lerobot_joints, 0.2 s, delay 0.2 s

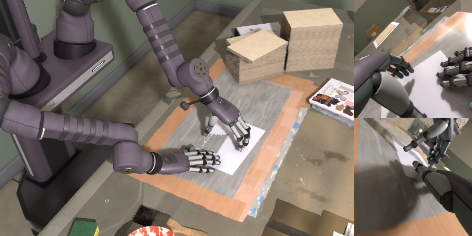R joints 43 68 48 96 -57 11 -31, 693 -143 757, 17 21 -96, 59 76 27, 31, tips 61 119 83, 27 160 110, 5 169 118, -19 161 111, -41 133 100. L joints -25 63 -17 86 -86 11 94, 763 6 827, 1 0 -100, -100 5 -1, 112, tips 15 21 139, 21 -105 141, 4 -106 140, -13 -106 136, -28 -108 120. Torso joints 528. Camera 1140 -850 1748, -40 63 -66, 87 49 -6
{"right_j1.pos": 43.3, "right_j2.pos": 67.7, "right_j3.pos": 47.9, "right_j4.pos": 96.3, "right_j5.pos": -56.8, "right_j6.pos": 10.6, "right_j7.pos": -31.3, "right_grip.pos": 27, "right_thumb_x.pos": 60.9, "right_thumb_y.pos": 118.5, "right_thumb_z.pos": 83.0, "right_index_x.pos": 26.8, "right_index_y.pos": 159.6, "right_index_z.pos": 109.9, "right_middle_x.pos": 4.6, "right_middle_y.pos": 169.1, "right_middle_z.pos": 117.8, "right_ring_x.pos": -18.6, "right_ring_y.pos": 161.3, "right_ring_z.pos": 110.6, "right_little_x.pos": -40.9, "right_little_y.pos": 133.1, "right_little_z.pos": 100.1, "left_j1.pos": -24.6, "left_j2.pos": 63.0, "left_j3.pos": -17.3, "left_j4.pos": 85.5, "left_j5.pos": -86.4, "left_j6.pos": 11.3, "left_j7.pos": 94.3, "left_grip.pos": 98, "left_thumb_x.pos": 14.9, "left_thumb_y.pos": 21.3, "left_thumb_z.pos": 138.5, "left_index_x.pos": 21.1, "left_index_y.pos": -104.9, "left_index_z.pos": 140.7, "left_middle_x.pos": 4.1, "left_middle_y.pos": -105.5, "left_middle_z.pos": 140.5, "left_ring_x.pos": -12.5, "left_ring_y.pos": -106.2, "left_ring_z.pos": 135.9, "left_little_x.pos": -28.0, "left_little_y.pos": -108.0, "left_little_z.pos": 119.8, "t1.pos": 528.1}

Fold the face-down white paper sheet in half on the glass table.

{"right_j1.pos": 49.7, "right_j2.pos": 80.6, "right_j3.pos": 70.2, "right_j4.pos": 77.5, "right_j5.pos": -52.2, "right_j6.pos": 45.0, "right_j7.pos": -58.2, "right_grip.pos": 27, "right_thumb_x.pos": 61.0, "right_thumb_y.pos": 118.5, "right_thumb_z.pos": 83.1, "right_index_x.pos": 26.8, "right_index_y.pos": 159.4, "right_index_z.pos": 110.1, "right_middle_x.pos": 4.1, "right_middle_y.pos": 170.1, "right_middle_z.pos": 116.6, "right_ring_x.pos": -18.6, "right_ring_y.pos": 161.2, "right_ring_z.pos": 110.7, "right_little_x.pos": -41.6, "right_little_y.pos": 136.1, "right_little_z.pos": 96.3, "left_j1.pos": -24.9, "left_j2.pos": 63.6, "left_j3.pos": -16.8, "left_j4.pos": 84.9, "left_j5.pos": -85.8, "left_j6.pos": 12.0, "left_j7.pos": 94.0, "left_grip.pos": 98, "left_thumb_x.pos": 15.0, "left_thumb_y.pos": 21.5, "left_thumb_z.pos": 138.9, "left_index_x.pos": 21.0, "left_index_y.pos": -105.0, "left_index_z.pos": 140.6, "left_middle_x.pos": 4.0, "left_middle_y.pos": -105.7, "left_middle_z.pos": 140.5, "left_ring_x.pos": -12.6, "left_ring_y.pos": -106.0, "left_ring_z.pos": 135.9, "left_little_x.pos": -28.1, "left_little_y.pos": -108.1, "left_little_z.pos": 120.1, "t1.pos": 528.1}
